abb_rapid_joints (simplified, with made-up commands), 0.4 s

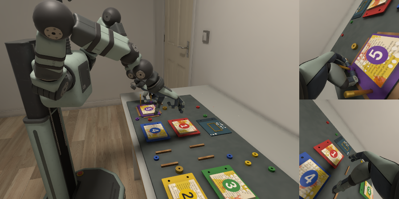R joints 155 36 23 119 31 -1 -28, 504 -223 139, 0 0 -100, 98 18 1, 81, tips 13 -11 103, 20 90 104, 5 89 105, -9 34 55. L joints 146 -10 21 131 19 20 25, 445 107 30, -1 0 -100, -100 -3 1, 7, tips 16 -25 90, 16 -51 91, 5 -38 53, -8 -36 47. Torso joints 628. Base. Camera 422 -880 469, 1 92 -39, 100 -2 -2
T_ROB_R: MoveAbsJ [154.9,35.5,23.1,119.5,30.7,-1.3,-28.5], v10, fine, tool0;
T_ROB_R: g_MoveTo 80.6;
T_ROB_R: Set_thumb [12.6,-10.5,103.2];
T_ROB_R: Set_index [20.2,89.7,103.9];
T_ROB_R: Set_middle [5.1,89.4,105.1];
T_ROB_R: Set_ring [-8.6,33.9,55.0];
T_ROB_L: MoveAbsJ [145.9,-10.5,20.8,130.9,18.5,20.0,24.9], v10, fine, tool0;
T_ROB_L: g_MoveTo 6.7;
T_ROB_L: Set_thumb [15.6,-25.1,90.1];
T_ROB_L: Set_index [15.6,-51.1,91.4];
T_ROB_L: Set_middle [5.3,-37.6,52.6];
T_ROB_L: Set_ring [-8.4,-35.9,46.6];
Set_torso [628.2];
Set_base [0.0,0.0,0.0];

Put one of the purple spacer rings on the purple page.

T_ROB_R: Set_thumb [12.7,-10.4,102.9];
T_ROB_R: Set_middle [5.0,89.6,105.1];
T_ROB_R: Set_ring [-8.5,33.9,55.1];
T_ROB_L: MoveAbsJ [144.6,-11.0,20.6,130.7,18.7,21.1,25.4], v20, fine, tool0;
T_ROB_L: g_MoveTo 7.9;
T_ROB_L: Set_thumb [15.6,-24.0,90.2];
T_ROB_L: Set_index [15.4,-52.1,91.5];
T_ROB_L: Set_ring [-8.3,-35.9,46.5];
